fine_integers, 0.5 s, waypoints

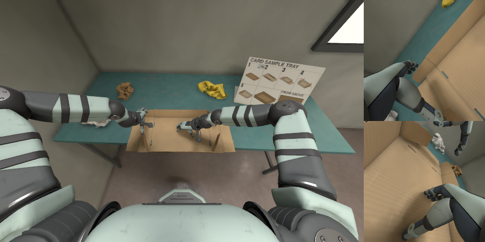R 491 -20 812, 2 2 -100, 42 91 3, 81, tips 12 -10 103, 18 88 105, 3 88 104, -11 90 102. L 506 207 898, 1 -1 -100, -100 -2 -1, 81, tips 13 32 89, 18 -110 90, 3 -111 90, -11 -111 87. Base. Head 0 55. Camera 122 1 1467, 57 0 -82, 0 -100 0
49140,-1960,81216,6771,30537,406,8060,1224,-1027,10327,1804,8827,10455,338,8812,10411,-1066,9037,10208,50610,20747,89843,22420,-21963,172,8060,1311,3168,8913,1774,-11001,8958,315,-11080,9040,-1086,-11107,8734,0,0,0,0,9590

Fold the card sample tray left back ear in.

48789,-2483,79670,6769,30723,2,8060,1229,-879,10441,1813,8851,10466,333,8881,10542,-1061,8987,10208,59013,25725,89823,15102,-27572,153,8060,1236,3169,8909,1765,-11064,8999,316,-11034,9059,-1084,-11109,8729,-8,2,2,-2,9589
